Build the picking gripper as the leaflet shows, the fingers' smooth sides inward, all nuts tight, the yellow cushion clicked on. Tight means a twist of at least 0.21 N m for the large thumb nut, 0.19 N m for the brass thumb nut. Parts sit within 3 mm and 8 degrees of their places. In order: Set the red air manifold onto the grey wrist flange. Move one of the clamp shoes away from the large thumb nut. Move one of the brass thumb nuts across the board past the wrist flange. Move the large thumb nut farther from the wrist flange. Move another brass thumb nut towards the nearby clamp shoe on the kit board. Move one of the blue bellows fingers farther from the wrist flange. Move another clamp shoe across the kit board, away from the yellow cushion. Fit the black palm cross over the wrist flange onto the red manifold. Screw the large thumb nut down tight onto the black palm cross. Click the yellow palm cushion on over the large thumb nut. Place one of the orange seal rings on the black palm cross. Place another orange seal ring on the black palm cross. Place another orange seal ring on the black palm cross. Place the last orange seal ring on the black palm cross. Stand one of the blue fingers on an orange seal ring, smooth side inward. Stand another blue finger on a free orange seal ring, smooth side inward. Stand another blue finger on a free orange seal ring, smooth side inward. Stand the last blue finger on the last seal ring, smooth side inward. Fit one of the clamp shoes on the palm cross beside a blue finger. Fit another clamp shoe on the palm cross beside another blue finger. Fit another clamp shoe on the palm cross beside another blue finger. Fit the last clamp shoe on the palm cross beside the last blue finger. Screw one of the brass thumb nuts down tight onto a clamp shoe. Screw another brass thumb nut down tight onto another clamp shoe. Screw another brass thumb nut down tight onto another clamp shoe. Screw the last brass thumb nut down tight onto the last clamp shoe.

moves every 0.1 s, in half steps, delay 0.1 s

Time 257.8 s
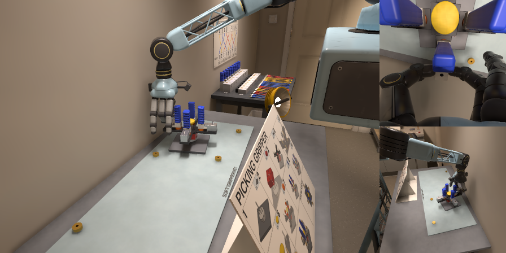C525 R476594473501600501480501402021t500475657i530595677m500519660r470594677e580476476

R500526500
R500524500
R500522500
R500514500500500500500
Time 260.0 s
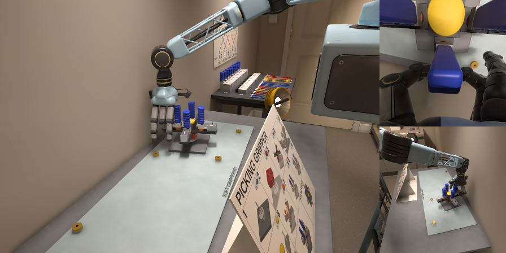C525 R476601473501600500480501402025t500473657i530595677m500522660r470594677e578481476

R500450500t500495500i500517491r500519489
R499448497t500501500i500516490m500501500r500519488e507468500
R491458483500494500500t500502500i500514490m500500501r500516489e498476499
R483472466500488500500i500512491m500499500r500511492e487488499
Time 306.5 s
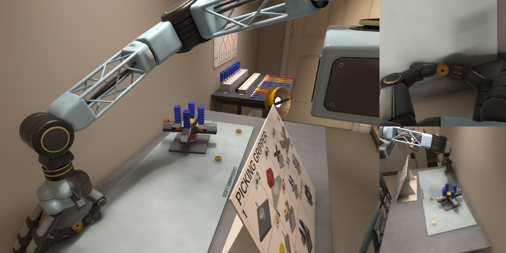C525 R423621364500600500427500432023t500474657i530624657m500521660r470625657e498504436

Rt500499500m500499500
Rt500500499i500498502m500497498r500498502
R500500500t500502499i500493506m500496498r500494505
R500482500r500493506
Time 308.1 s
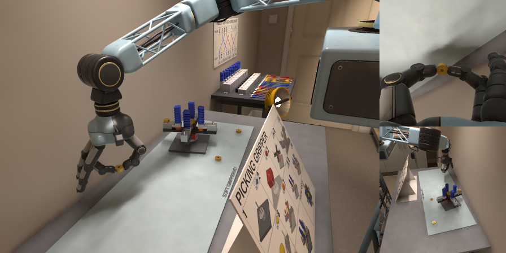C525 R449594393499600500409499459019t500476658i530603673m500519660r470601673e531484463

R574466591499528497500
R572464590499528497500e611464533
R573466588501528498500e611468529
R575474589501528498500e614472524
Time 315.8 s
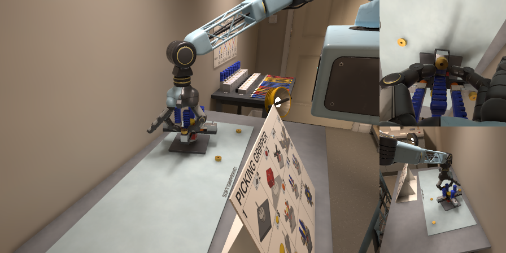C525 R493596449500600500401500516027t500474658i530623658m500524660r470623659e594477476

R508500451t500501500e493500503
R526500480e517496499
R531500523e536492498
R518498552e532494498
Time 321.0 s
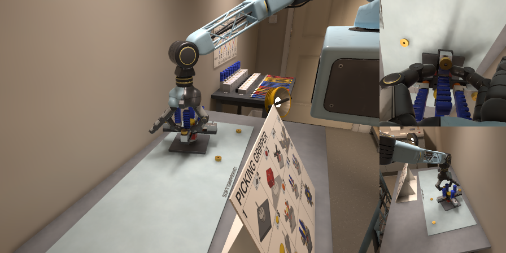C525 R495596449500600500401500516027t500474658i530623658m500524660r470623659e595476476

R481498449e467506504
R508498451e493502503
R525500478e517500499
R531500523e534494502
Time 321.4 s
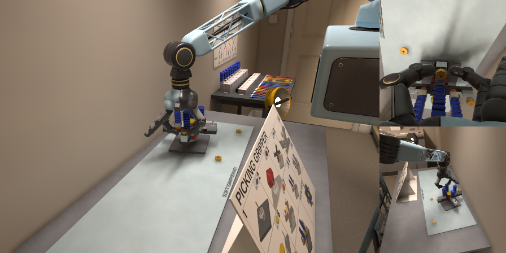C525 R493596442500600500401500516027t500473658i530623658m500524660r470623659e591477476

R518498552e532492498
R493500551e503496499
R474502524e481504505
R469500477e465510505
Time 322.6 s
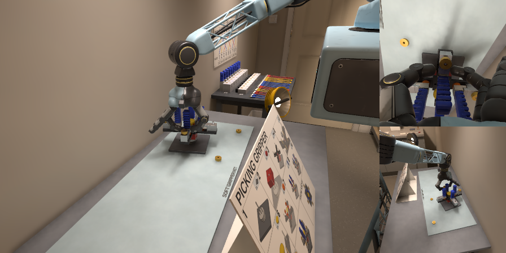C525 R495595449500600500401500516027t500474658i530623658m500525660r470623659e595476476

R482500448e467508504
R508500451e493500500
R525500478e519494500
R531500523e536492498
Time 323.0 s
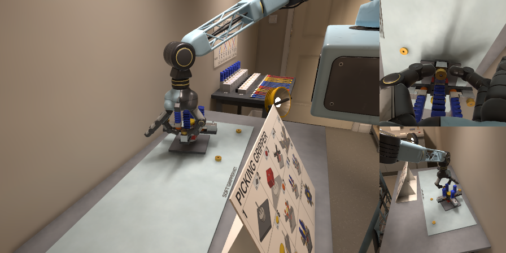C525 R493596442500600500401500516027t500473658i530623658m500524660r470623659e591477476

R519500551e532494498
R494500550m500498500e507498500
R473500521m500495499e481506505
R469498477e466508506
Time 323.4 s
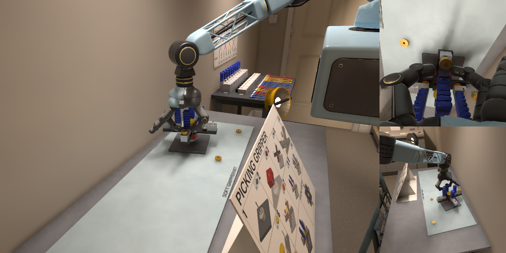C525 R495596449500600500401500516028t500474658i530623658m500525660r470623659e595476476

R480500448m500499500e467508501
R489500456
R492500482m500501500
Rt500502499
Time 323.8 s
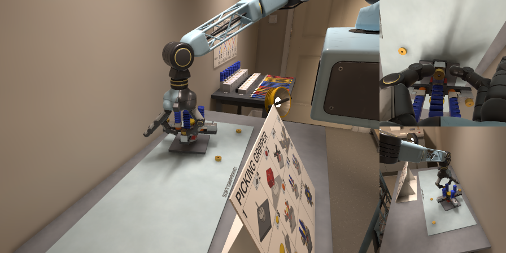C525 R491596442500600500401500516028t500473659i530623658m500524660r470623659e590477476

Rt500502499
R503498499
R516500496t500502499
R531500500
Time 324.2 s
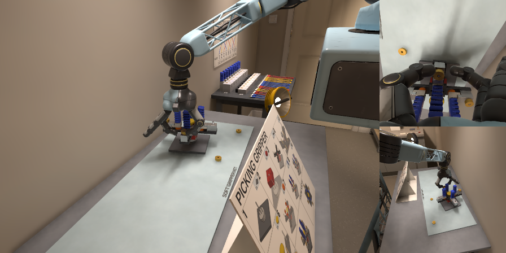C525 R491596442500600500401500516027t500473658i530623658m500524660r470623659e590477476

R531500526e536494498
R518498552t500499500e532496498
R492500549e503502499
R473502521m500495498
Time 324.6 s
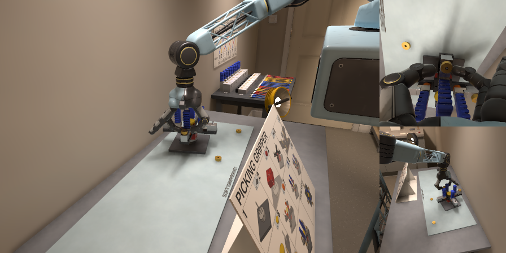C525 R496595448500600500401500516029t500474658i530623658m500527661r470623659e595476476

R469500474m500498499
R482500448m500499500e469504505
R508498451t500501500e493506503
R526500480t500503499
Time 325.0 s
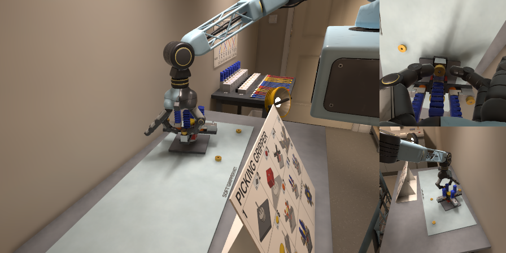C525 R492596443500600500401500516029t500471658i530623658m500524660r470623659e591476476

R530500525t500502500
R518500552e527494498
R493500547e503498499
R474500520e483504501
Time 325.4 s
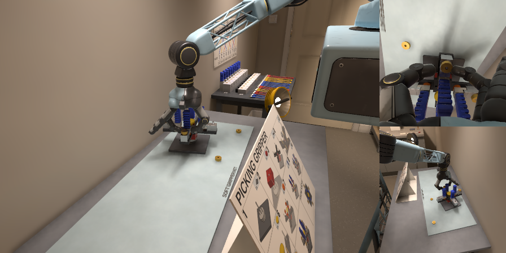C525 R496596448500600500401500516029t500474658i530623658m500526661r470623659e595475476

R469500477e466508506
R482500448e471508501
R508500451e491504499
R524500479e519496500
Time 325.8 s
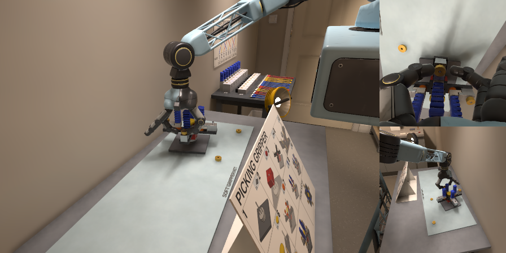C525 R492596443500600500401500516029t500472659i530623658m500524660r470623659e591476476

R529500522e532494498
R519498551t500499500m500502500e532494498
R502500543t500498500m500500499
R490500517500496500500m500498498
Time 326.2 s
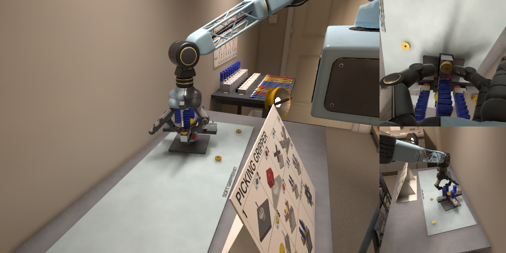C525 R496595448500600500401500516031t500473658i530623658m500527661r470623659e595475476

R486496492500466500500e481494500
R491492488501432498500e481484500
R497490486500414500500e484474500
R497488489502414501500t500501500i500501499m500499501r500502498e482470499
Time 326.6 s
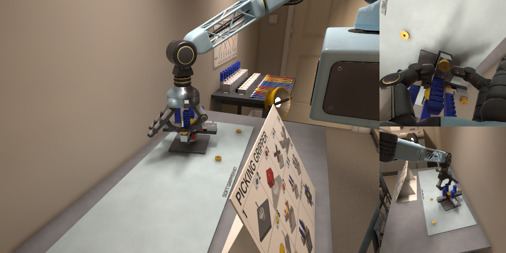C525 R494595447501600500401501484031t500472658i530623658m500526660r470623659e593474476

R498492492502440501500t500504500m500496501e491480499
R500498496t500505500m500495500
Ri500502498m500494500
Rt500503500m500494500
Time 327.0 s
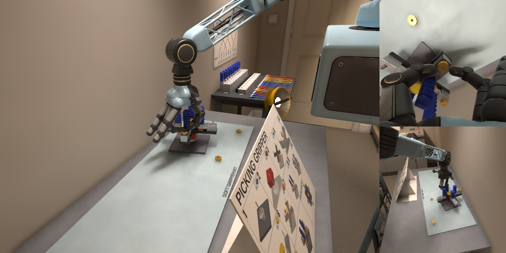C525 R494593446500600500413500451024t500475658i530622659m500523660r470622659e591470476

Rt500503500m500495500
Rt500503500m500500499
Rt500504499
Rt500504499m500500499
Rt500504500
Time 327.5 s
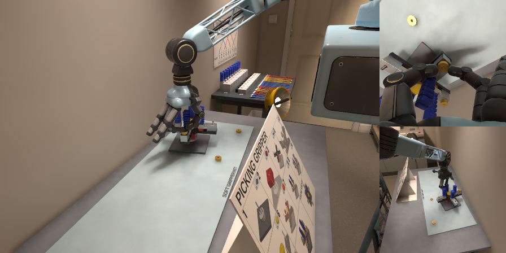C525 R494593446500600500412500452017t500480658i530622660m500521660r470622659e591470476

Rt500500499m500497499
Rt500505496i500500499m500488494r500500499
Rt500511493i500497503m500479489r500496503
Rt500514491i500493505m500476485r500493505
R500500500500502500500i500493505m500476486r500494505
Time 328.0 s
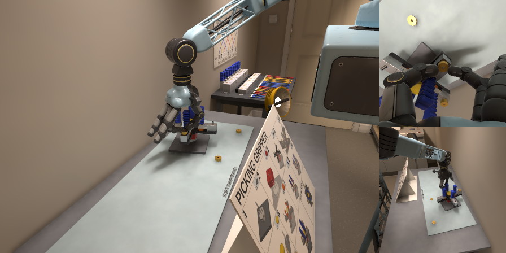C525 R494593446500600500412500452017t500480658i530618663m500520660r470616664e591470476

R500500500498526499500t500515491i500492506m500475485r500496503
R500500500498558499500i500492505r500498501e504514500
R500500500500580500500i500492505r500498501e509520501
R500500500500586500500i500496503r500498501e513522501
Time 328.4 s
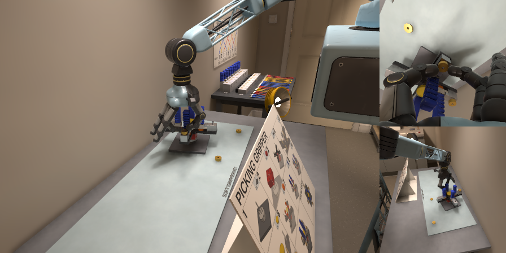C525 R494593446501600500403501476017t500480658i530608670m500520660r470609670e591471476

R500500500500586500500i500494503r500495503e513520501
R500500500500582500500i500497502r500495503
R500500500500558500500i500499500r500495503e509512501
Ri500498501r500496502
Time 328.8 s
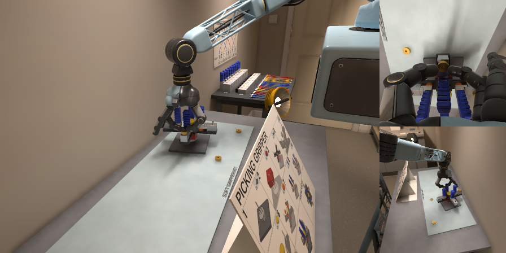C525 R494593446501600500406501534017t500480658i530603673m500520660r470604672e593475476

R498500499499506502500i500498501
Ri500497501r500498501
Rt500513492m500479488r500498501
Rt500506497i500501500m500491496r500499500
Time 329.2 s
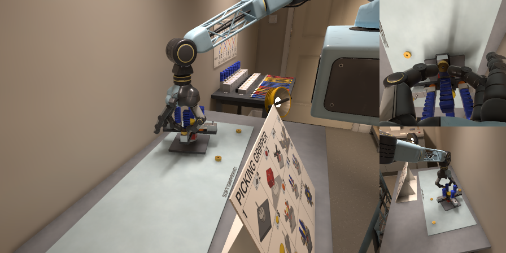C525 R494593446500600500408500539016t500480658i530600674m500520660r470601674e594476476

Rt500499500i500502499m500499500r500501500
Rm500501500
Rt500499500
Rt500498500m500502500
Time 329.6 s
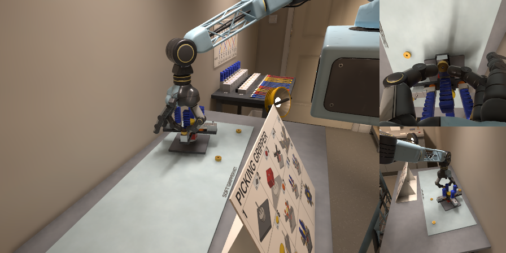C525 R494593446500600500408500539018t500479658i530601674m500520660r470602674e594476476

Rt500497500m500503500
Rt500493500i500506497m500506500r500505497
Rt500493500i500514491r500510494
Ri500516490r500510493
Ri500513490r500514489
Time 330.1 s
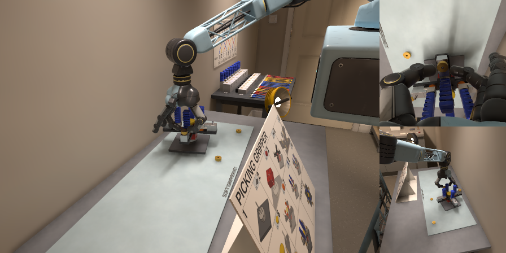C525 R494593446500600500408500539028t500473658i530607670m500525660r470606671e594476476

Ri500510492r500513490
Ri500507494r500511491
Rr500506495
R500500500500498500500r500502498
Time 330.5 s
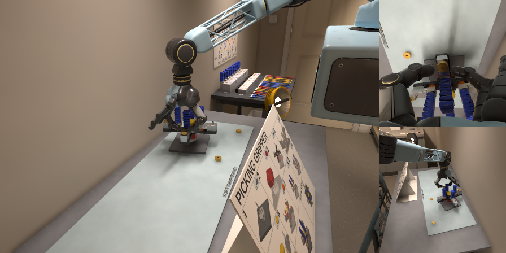C525 R494593446500600500408500539032t500471658i530622659m500526660r470623659e594476476

R500500500500472500500i500502499r500504496
R500500500501438498500t500501500r500504497e488484500
R500500500503416499500
R501500498500412500500r500502498e491484499
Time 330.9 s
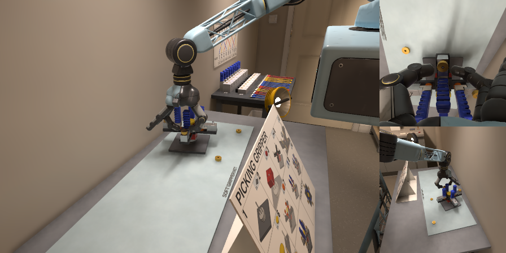C525 R494593446500600500402500520032t500471658i530625657m500526660r470623659e593474476

R502498501500428500500t500503500m500496500
R500500500500462500500t500505500m500495500
Rm500495500
R500500500500500500500t500504500m500495500
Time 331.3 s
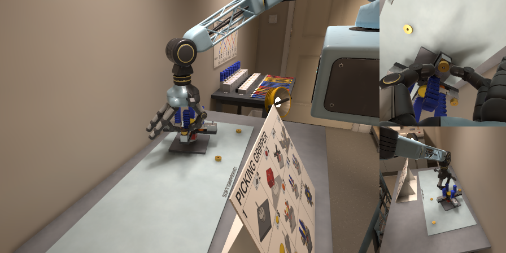C525 R494593446500600500404500471027t500473658i530623658m500524660r470625657e591471476

Rt500503500m500495500
Rt500503500m500495500
Rt500504499m500499499
Rt500504499
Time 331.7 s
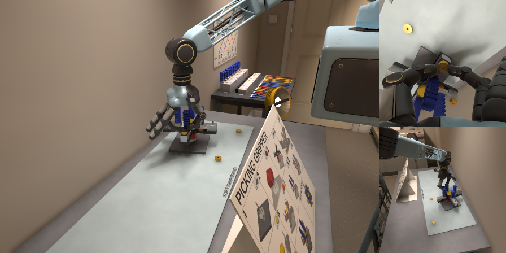C525 R494593446500600500404500471019t500477659i530623658m500520661r470625657e591471476

Rt500504499
Rt500504500
Rt500500499m500496498r500499501
Rt500506496i500498501m500486493r500494505
Rt500511493i500495505m500478487r500493506
Rt500514492i500492507m500475485r500493506
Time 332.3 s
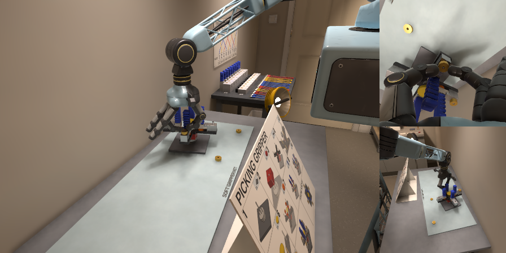C525 R494593446500600500404500471016t500480658i530622659m500520660r470623658e591471476

R501500498500510500500t500514491i500492506r500492506e504510500
R501500498500532500500i500492506m500474485r500492506e504512500
R500500500500550500500i500493505r500492506
R500500500500558500500i500495503m500475485r500492505e509514501
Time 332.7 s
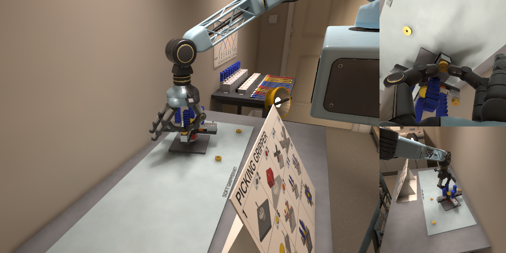C525 R494593446501600500402501481016t500481658i530612667m500520660r470614666e592472476

R502500501499550502500r500492505
R502500501499528502500i500497502r500494504
Ri500495503r500494503
hold
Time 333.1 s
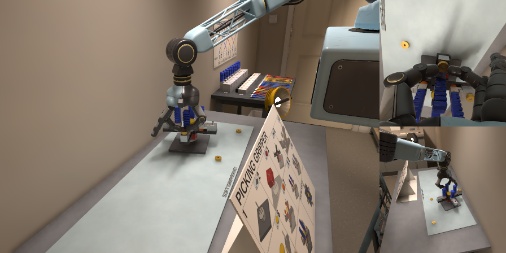C525 R494593446500600500401500512015t500481658i530607671m500519660r470605672e593474476

Rt500514491i500498501r500498501
Rt500508496m500485493
Rt500501500i500502499m500498500r500502499
Rt500499500m500501500
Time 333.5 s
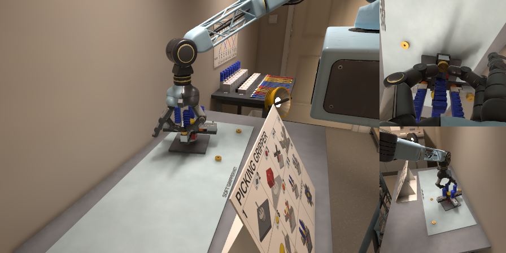C525 R494593446500600500401500512015t500481658i530603673m500519661r470601674e593474476

R500500500
Rt500498500m500501500
Rt500498500m500502500
Rt500494500i500507495m500505500r500508495
Rt500492500i500511492m500507500r500515490
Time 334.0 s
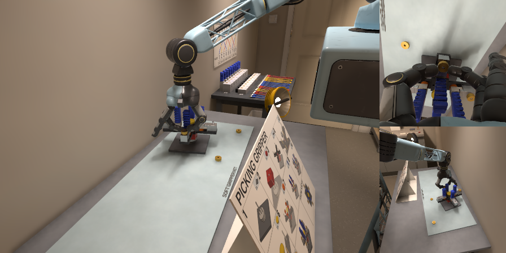C525 R494593446500600500401500513019t500479658i530605672m500521661r470603673e593474476

Ri500512491m500505500r500516489
Ri500513490r500513490
Rr500508493
Ri500506495m500500499r500505495
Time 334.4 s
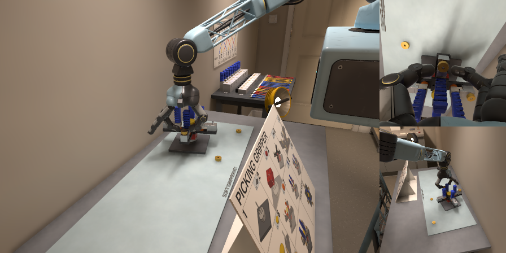C525 R494593446500600500401500513031t500472658i530620661m500527661r470620661e593474476

Rr500503497
Ri500502498
R500500500500488500500
R500500500500466500500r500501500e491490499
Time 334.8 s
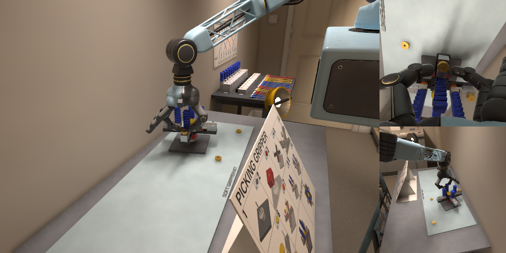C525 R494593446500600500401500512032t500471658i530624657m500526660r470624657e593474476

R500498500500456500500t500504500m500497500e496490500
R500498500500472500500t500505500m500495500
R500500500t500505500
Rm500495500
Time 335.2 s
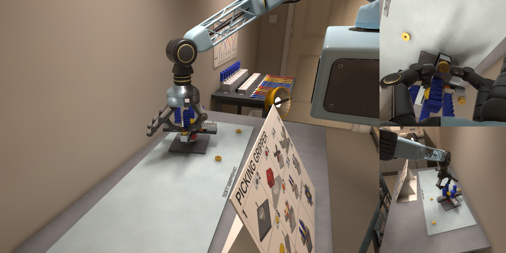C525 R494593446500600500401500490025t500474658i530625657m500523660r470625657e592472476

Rt500503500m500495500
Rt500503500m500495500
Rt500503500m500499500
Rt500504500m500501500
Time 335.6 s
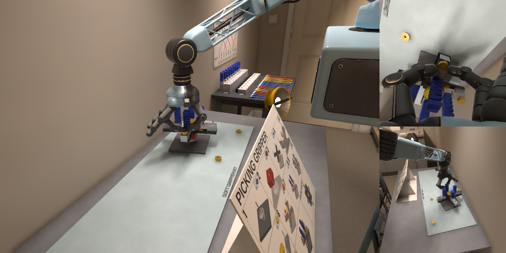C525 R494593446500600500400500490018t500478658i530625657m500519660r470625657e592472476

Rt500504500m500501500
R500500500t500504500
Rt500499499m500499499
Rt500504497i500497503m500491496r500498501
Rt500509494i500493506m500482491r500495504
Rt500515491i500493506m500476486r500493506
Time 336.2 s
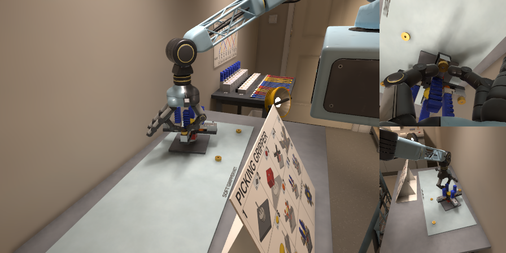C525 R494593446500600500400500490016t500480658i530624658m500520660r470623659e592472476

R500500500500510500500i500492506r500492506
R500500500500532500500i500492506m500475485r500492506e504510500
R500500500500550500500i500492506r500492506
R500500500500558500500i500492505r500492505e509514501
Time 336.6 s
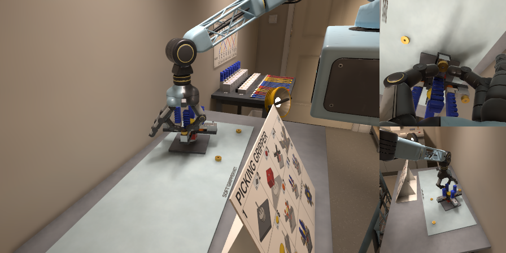C525 R494593446500600500400500505015t500480658i530613666m500519660r470614666e592473476

R501500498500548500500i500492505r500492505
R501500498500528500500t500516490i500492505r500492505
Ri500492505r500492505
hold
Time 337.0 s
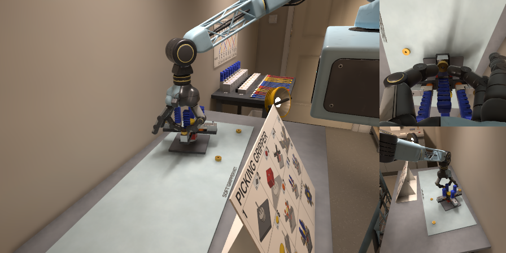C525 R494593446500600500405500531016t500480659i530604672m500519660r470604672e593475476

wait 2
R500500500t500513492m500480489
R500498500t500505497m500492496
Rt500499500m500500501r500501500
Rm500501500
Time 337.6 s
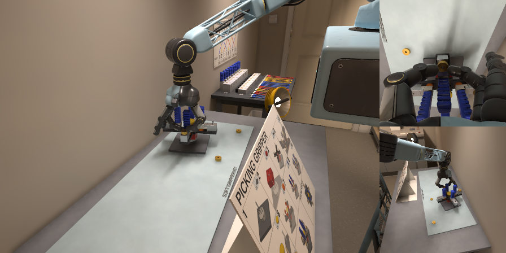C525 R494593446500600500405500530016t500480659i530599675m500519660r470599675e593475476

R500498500t500499500
R500494500t500498500i500501500m500502500r500499500
R500484500t500495500i500512493m500504500r500508495
R503474499500498500500t500492499i500517488m500507499r500515490e510488499
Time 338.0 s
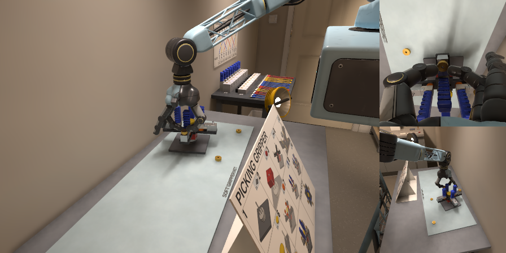C525 R494593446500600500405500531017t500479659i530600675m500520661r470600675e593474476

R515474495500480500500i500515489e515484498
R530482492500458500500t500500499i500511492m500499500r500512491e525478496
R548494486500434500500t500499500i500510492m500501500r500512491e535470495
R559502484500418500500t500497500m500503500e539472493
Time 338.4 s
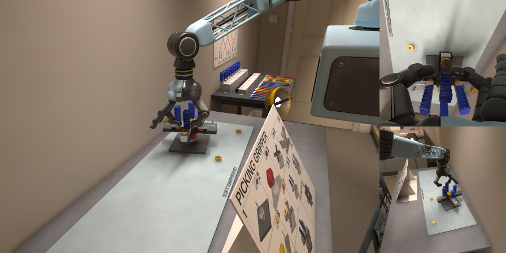C525 R497588445500600500402500518029t500473658i530618663m500525660r470615665e597470475

R565510481500412500500i500503497r500506495e542474492
R565520481500410500500i500504496e537480492
R565532481501410498500e534488494
R565546481501408498500e528496496
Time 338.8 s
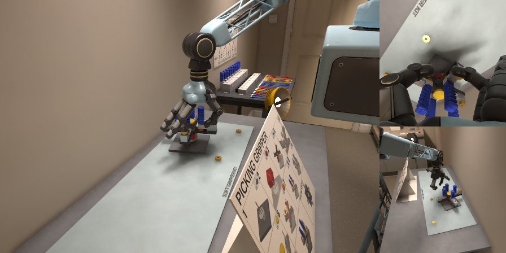C525 R509590441500600500409500458034t500470658i530621660m500528660r470624657e605465474

R564556482500412500500e519504495
R553564485500426500500e510514499
R538566488500448500500e501524503
R519562492500474500500e491536504
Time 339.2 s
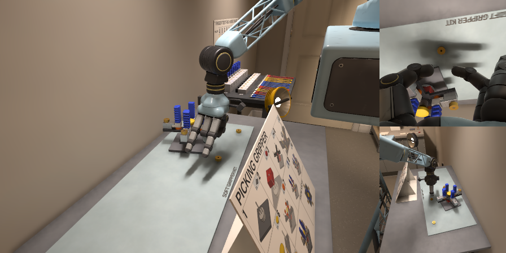C525 R522601438500600500450500414035t500470658i530621660m500528660r470625657e609466473

R508548498e491532504
R501526498500500500500e496522502
Re500510500
hold
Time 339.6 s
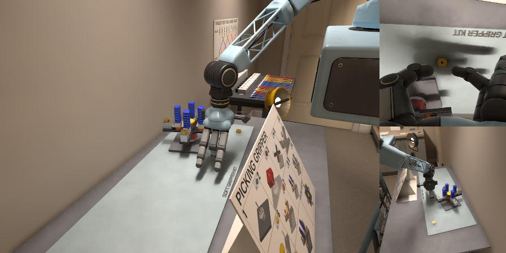C525 R525611437500600500461500408035t500470658i530621660m500528660r470625657e608472474

hold
R499520502
R498540503500498500500e490536506
R496552502e489546503
